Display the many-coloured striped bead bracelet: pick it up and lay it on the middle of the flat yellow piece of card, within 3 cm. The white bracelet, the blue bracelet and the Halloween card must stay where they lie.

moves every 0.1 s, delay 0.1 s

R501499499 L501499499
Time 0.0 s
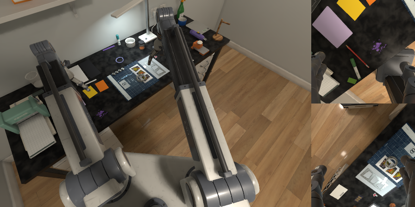C558 R509636402500600500400500507126t500425646i512574647m488574647e515581378 L389650366500600500600500493126t500575645i512426647m488426647e403594346

hold
hold
L500498499
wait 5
L502499500t500499500i500501500m500501500
L507501505t500491500i500509500m500509500
L514504512501501500500t500488500i500512500m500512500
L521506519502502500500t500489500i500511500m500511500
L525508523502503500500t500491500i500511500m500511500
L530510527502504500500t500493500i500511500m500511500
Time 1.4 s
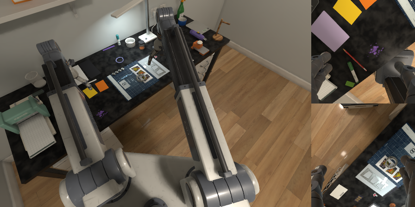C558 R509636402500600500400500507126t500425646i512574647m488574647e515581378 L394652371500600501600500491110t500564646i512437647m488437647e407595349

L534511531503504500500t500494500i500511500m500511500
L537512533503504500500t500494500i500511500m500511500
L537513534503505500500t500494499i500511497m500511497
L537513534504505500500t500493499i500511493m500511493
L538513534504505500500t500492500i500512488m500512488
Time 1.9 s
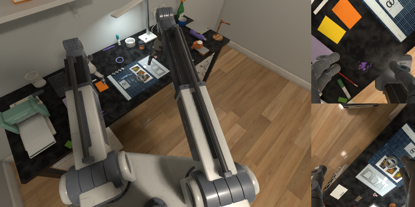C558 R509636402500600500400500507126t500425646i512574647m488574647e515581378 L411659388500600505599501484084t500554646i512453646m488453646e420601362

L538512535504506500500t500491498i500512486m500512486
L537512535504506500500t500491495i500511490m500511490
L537513534504506500500t500491491i500511495m500511495
L537513534504506501500t500490488i500510499m500510499
L538513534504506501500t500489489i500511500m500511500
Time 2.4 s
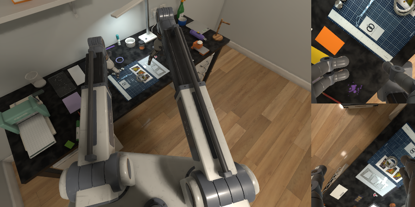C558 R509636402500600500400500507126t500425646i512574647m488574647e515581378 L430666407500599511596502474053t500541641i512471631m488471631e436607376

L538513534504505500500t500491492i500505499m500505499
L537513534504505500500t500493496i500504499m500504499
L535515533504505501500t500494499
L533516531504504501500t500494500i500502500m500502500
L530516527503504500500t500492500
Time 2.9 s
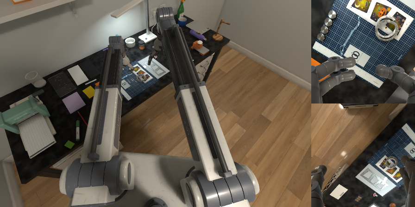C558 R509636402500600500400500507126t500425646i512574647m488574647e515581378 L450674425500599516593506465030t500528629i512481630m488481630e452614390

L525518522502503500500
L521519518502503500500t500499500
L515520513502502500500t500498499i500503499m500503499
L510520508502501500500t500498500i500500501m500500501
L504518503t500497499i500502499m500502499
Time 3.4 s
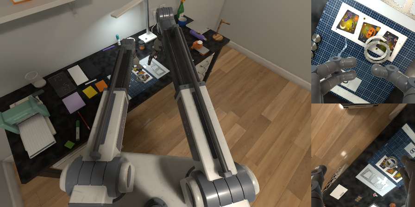C558 R509636402500600500400500507126t500425646i512574647m488574647e515581378 L462685437500598520591508460022t500521629i512482630m488482630e462624400

L501515500t500499501i500499501m500499501
L500507499i500499500m500499500
L500502499
hold
hold
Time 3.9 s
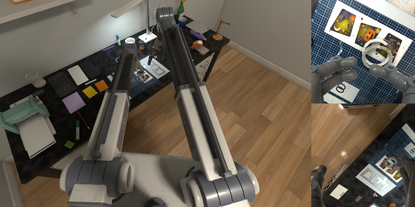C558 R509636402500600500400500507126t500425646i512574647m488574647e515581378 L463691438500598521591508460020t500519630i512482631m488482631e463629400

hold
hold
L500497499
L500496498
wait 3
L500508501
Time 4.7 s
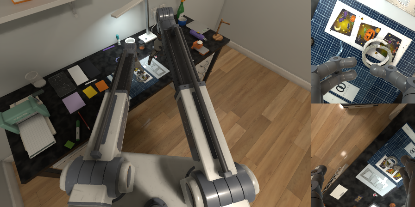C558 R509636402500600500400500507126t500425646i512574647m488574647e515581378 L463691438500598521591508460020t500519630i512482631m488482631e463629400

L500517502499501500500
L500522502
L499521502499500500500
L499520501
L500517500
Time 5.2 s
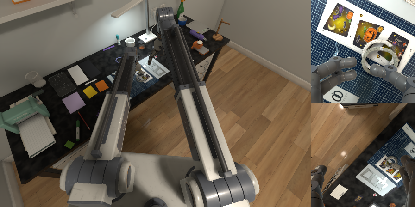C558 R509636402500600500400500507126t500425646i512574647m488574647e515581378 L463699439500598519591508459020t500519630i512482631m488482631e463636402

L500512499
L500508499
L500503499
hold
hold
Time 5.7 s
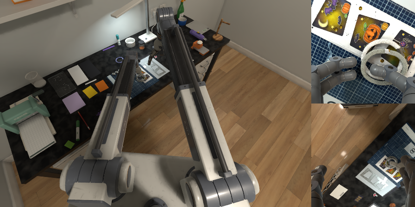C558 R509636402500600500400500507126t500425646i512574647m488574647e515581378 L463706439500598519591508459020t500519630i512482631m488482631e463642403

L500499500t500494500i500505500m500505500
hold
Li500505500m500505500
Lt500496500i500505500m500505500
Li500505500m500505500
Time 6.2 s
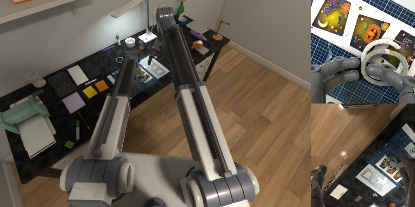C558 R509636402500600500400500507126t500425646i512574647m488574647e515581378 L463706440500598519591508459010t500514630i512487631m488487631e463642403

Lt500497499i500505500m500505500
Lt500496499i500505500m500505500
Lt500496500i500505500m500505500
Lt500496500i500505500m500505500
Lt500495499i500506499m500506499
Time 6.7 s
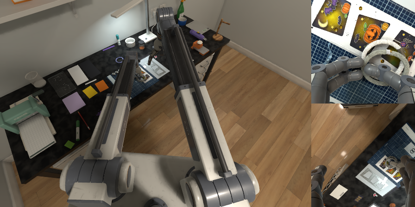C558 R509636402500600500400500507126t500425646i512574647m488574647e515581378 L463706440500598519591508459000t500510630i512493631m488493631e463642403

Lt500500499i500506499m500506499
Lt500498498i500502498m500503498
Lt500495496i500503497m500504497
L501499499t500493496i500503497m500504497
L501496499
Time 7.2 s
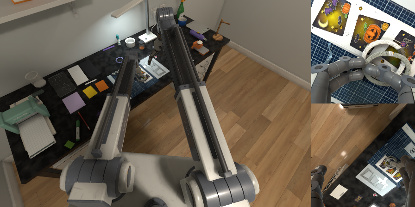C558 R509636402500600500400500507126t500425646i512574647m488574647e515581378 L463706440500598519591508459000t500511630i512495631m488494632e463642403

L500492499
L500488499
L500483499
L500479499
L500476500
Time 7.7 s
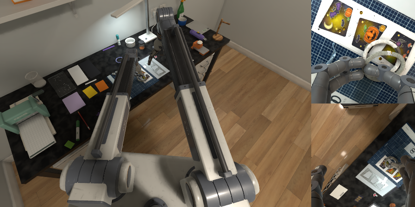C558 R509636402500600500400500507126t500425646i512574647m488574647e515581378 L463701439500598519591508459000t500510630i512495631m488494632e463638403

L500476500
L500478499
L500484499
L500491499
hold
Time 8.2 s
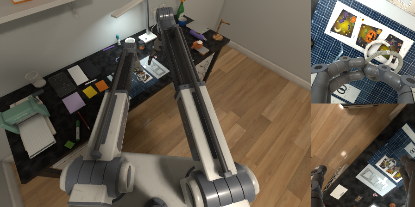C558 R509636402500600500400500507126t500425646i512574647m488574647e515581378 L463691439500598519591508459000t500510630i512495631m488494632e463629402

hold
L492497496
L482495492
L472493488499500501500
L467493485
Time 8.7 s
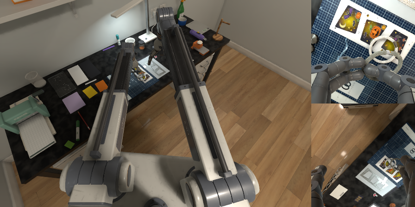C558 R509636402500600500400500507126t500425646i512574647m488574647e515581378 L458690437500598519591508459000t500510630i512495631m488494632e459628401

L460492482498500501500
L455493480498500501500
L452494479498500501500
L450496478498500502500
L450497478497500502500
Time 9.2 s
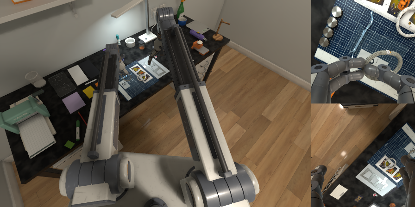C558 R509636402500600500400500507126t500425646i512574647m488574647e515581378 L435688428499599516591508459000t500510630i512495631m488494632e442626394

L450498478497500502500
L450499479497499502500
L450499478
L450499478498500501500
L450498478498500501500
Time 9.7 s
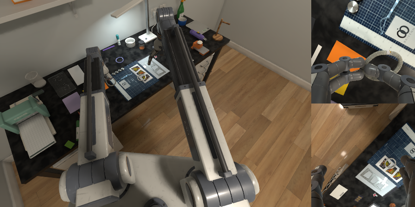C558 R509636402500600500400500507126t500425646i512574647m488574647e515581378 L409688417496599512591508459000t500510630i512495631m488494632e421625386

L452499479498500502500
L454499480
L457501482499500501500
L460504485
L467511491
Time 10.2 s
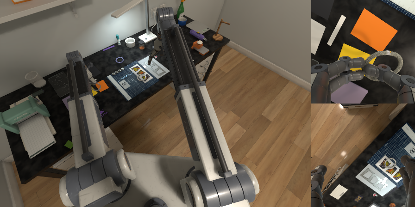C558 R509636402500600500400500507126t500425646i512574647m488574647e515581378 L384689407495599509591508459000t500510630i512495631m488494632e401626379

L473517496
L480522501
L484523504
L488521505
L492519503
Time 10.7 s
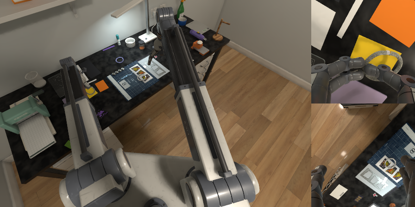C558 R509636402500600500400500507126t500425646i512574647m488574647e515581378 L371700407495599509591508459000t500510630i512495631m488494632e388636380

L495515502
L497513501
L499511500
L499508500
hold
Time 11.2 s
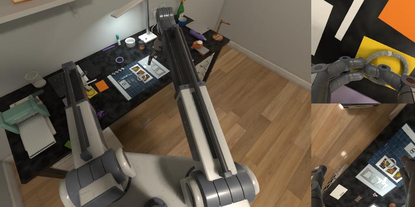C558 R509636402500600500400500507126t500425646i512574647m488574647e515581378 L370707408495599509591509459000t500510630i512495631m488494632e386642381

hold
hold
hold
Lt500495497
Lt500498498i500500499m500500498
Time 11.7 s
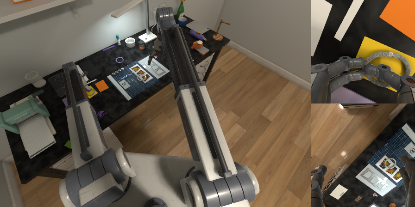C558 R509636402500600500400500507126t500425646i512574647m488574647e515581378 L369708408494599509591509459000t500510630i512495631m488494632e386643381

Lt500504499i500492500m500493499
Lt500509499i500488500m500489499
Lt500509500i500488500m500489500
hold
hold
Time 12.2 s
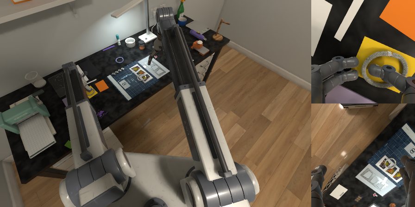C558 R509636402500600500400500507126t500425646i512574647m488574647e515581378 L369708408494599509591509459017t500518630i512484631m488484631e386643381

Li500499500m500499500
hold
hold
L501498499
L501493499
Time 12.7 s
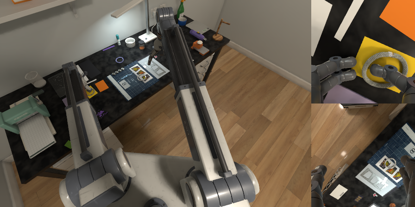C558 R509636402500600500400500507126t500425646i512574647m488574647e515581378 L369708408494599509591509459021t500519630i512482631m488482631e386643381

L501487499
L500480499
L500474499t500503500i500496500m500496500
L501469498t500512501i500488500m500488500
L502465497t500514501i500486501m500486501
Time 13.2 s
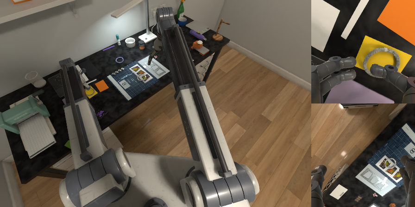C558 R509636402500600500400500507126t500425646i512574647m488574647e515581378 L369700408494599509591509459023t500521630i512480631m488480631e386637381

L502463497
L502464497
L502467497
L502471497
L501475497m500499500
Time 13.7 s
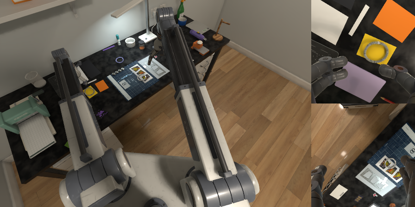C558 R509636402500600500400500507126t500425646i512574647m488574647e515581378 L370682406494599509591509459049t500534631i512468632m488468632e387622380

L501479497
L501487498
L501494499
hold
hold
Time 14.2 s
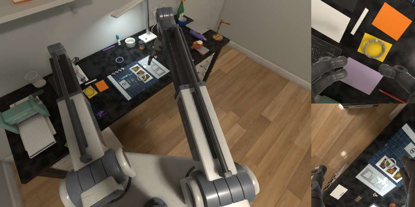C558 R509636402500600500400500507126t500425646i512574647m488574647e515581378 L371676406494599509591509459049t500534631i512468632m488467632e387615379

hold
hold
hold
hold
hold
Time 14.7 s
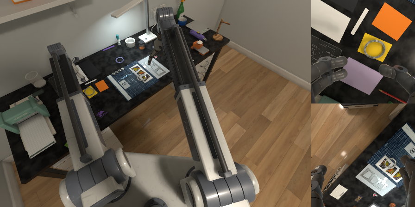C558 R509636402500600500400500507126t500425646i512574647m488574647e515581378 L371676406494599509591509459049t500534631i512468632m488467632e387615379

hold
hold
hold
hold
hold
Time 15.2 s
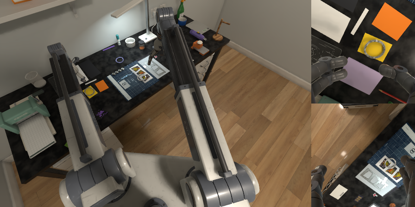C558 R509636402500600500400500507126t500425646i512574647m488574647e515581378 L371676406494599509591509459049t500534631i512468632m488467632e387615379

done
